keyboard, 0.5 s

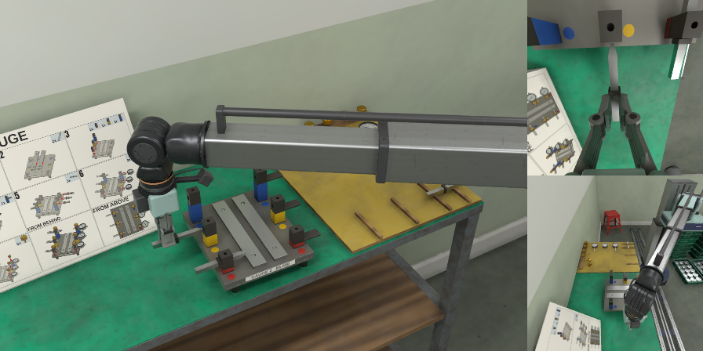R -215 827 903, 0 100 0, 43 0 -90, 9. Base. Camera 926, -2 60 80, 100 3 0

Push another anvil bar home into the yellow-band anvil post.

> d32 w16 x9
